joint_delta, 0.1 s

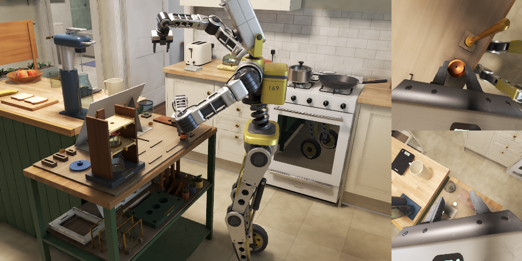R joints 128 15 -115 65 -86 103 101, 558 -207 451, 25 -51 -82, -90 -44 0, 60. L joints 55 24 -80 101 63 -77 -20, 377 -3 47, -1 -26 -96, -100 5 0, 38. Torso joints 477. Base. Camera -42 1710 804, 19 -90 -38, -98 -21 1

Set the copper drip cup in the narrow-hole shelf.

L504501503506504494503462 B500500500
